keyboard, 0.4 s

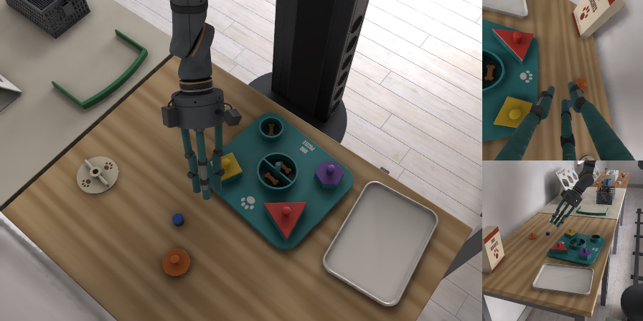R -90 893 416, 5 74 -67, 4 -67 -74, 35. Camera 996, -2 88 47, 100 2 0

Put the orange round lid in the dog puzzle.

> a8 f1 s11 e16
